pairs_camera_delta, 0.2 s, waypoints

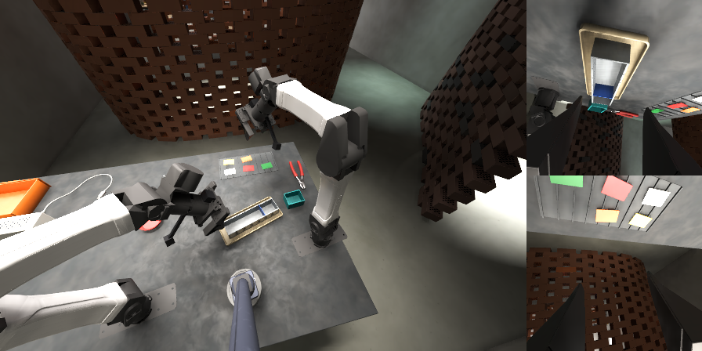R -32 -164 706, -43 17 89, -75 48 -45, 75. L -150 137 567, 54 25 81, -49 -68 54, 73. Camera 641, 0 -64 -77

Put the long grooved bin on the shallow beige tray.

R: position x=+0 y=+0 z=+0 rotation rx=+0.2 ry=+0.3 rz=+0.3 | L: position x=-19 y=+4 z=-17 rotation rx=-2.0 ry=-0.6 rz=+1.5
